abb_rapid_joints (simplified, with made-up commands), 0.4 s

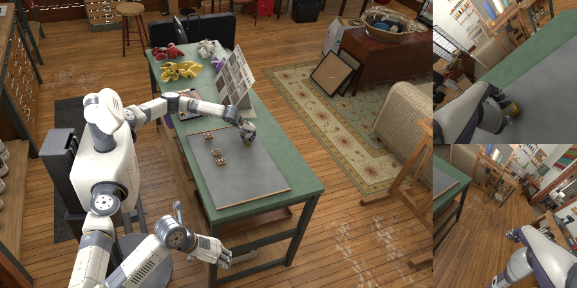R joints 84 95 -54 129 -92 83 -144, 402 -381 269, 0 0 -100, 100 0 0, 96, tips 15 -12 123, 21 106 124, 4 106 125, -13 107 122, -28 104 102. L joints 60 55 -60 83 48 -64 44, 662 395 32, 0 0 -100, -97 -26 0, 15, tips 15 -32 124, 24 -62 125, 7 -62 125, -10 -40 61, -21 -39 55. Torso joints 660. Base. Camera 363 -862 1249, 7 71 -70, 100 -7 3
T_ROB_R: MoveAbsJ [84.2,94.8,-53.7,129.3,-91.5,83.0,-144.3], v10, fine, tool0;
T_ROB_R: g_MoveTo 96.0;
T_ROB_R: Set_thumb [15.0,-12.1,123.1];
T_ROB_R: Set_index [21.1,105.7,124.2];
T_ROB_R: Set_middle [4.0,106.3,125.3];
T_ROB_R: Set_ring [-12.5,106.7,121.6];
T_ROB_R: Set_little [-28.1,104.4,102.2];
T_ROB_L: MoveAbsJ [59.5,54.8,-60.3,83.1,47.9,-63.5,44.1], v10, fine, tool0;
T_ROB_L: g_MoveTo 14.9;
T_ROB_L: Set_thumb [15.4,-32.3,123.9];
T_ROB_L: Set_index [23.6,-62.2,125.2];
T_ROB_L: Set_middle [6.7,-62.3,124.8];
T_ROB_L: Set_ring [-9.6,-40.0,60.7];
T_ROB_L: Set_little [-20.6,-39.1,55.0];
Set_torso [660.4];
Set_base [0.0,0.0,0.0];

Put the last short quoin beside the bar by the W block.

T_ROB_R: MoveAbsJ [84.2,94.9,-53.7,129.3,-91.5,83.0,-144.4], v10, fine, tool0;
T_ROB_L: MoveAbsJ [60.6,55.2,-59.8,83.9,48.6,-65.2,43.6], v30, fine, tool0;
T_ROB_L: g_MoveTo 0.1;
T_ROB_L: Set_thumb [17.1,-48.7,118.2];
T_ROB_L: Set_index [22.4,-53.8,122.5];
T_ROB_L: Set_middle [6.2,-54.2,121.8];
T_ROB_L: Set_ring [-9.5,-40.9,57.5];
T_ROB_L: Set_little [-20.7,-39.6,52.7];
